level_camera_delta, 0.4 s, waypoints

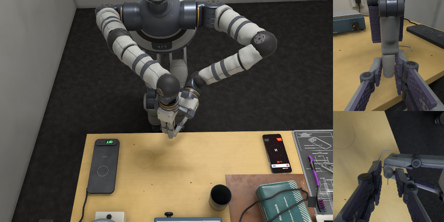R -21 839 491, -1 100 -1, 39 1 92, 22. L -14 885 503, -47 25 -85, -87 1 49, 19. Camera 936, -3 83 55, 100 4 0

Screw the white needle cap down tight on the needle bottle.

R497472501495496497538 L500500500500500500495
